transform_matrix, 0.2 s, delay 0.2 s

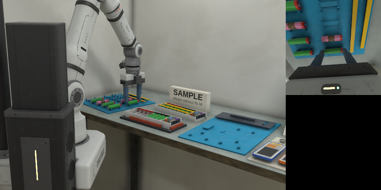R 468 -192 856, 0 0 -100, 72 -69 0, 64. Camera -1035 -352 1257, 97 7 -25, 8 -100 1
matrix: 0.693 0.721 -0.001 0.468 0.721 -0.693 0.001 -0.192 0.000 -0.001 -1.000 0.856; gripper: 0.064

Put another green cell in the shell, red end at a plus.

matrix: 0.684 0.730 -0.001 0.454 0.730 -0.684 0.001 -0.198 0.000 -0.001 -1.000 0.879; gripper: 0.040
